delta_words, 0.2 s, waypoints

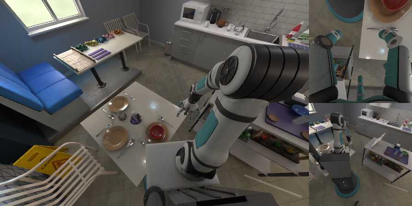R 254 695 415, 0 100 0, -6 0 100, 142, tips 0 -79 147, 75 -24 147, 47 64 147, -47 64 147, -75 -25 147. Base. Head -5 54. Camera 947, 0 81 59, 100 0 0

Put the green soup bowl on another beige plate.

R up 1 near 1 tipaway 0 open 1t500500500i500500500m500500500r500500500l501500500 B510456430
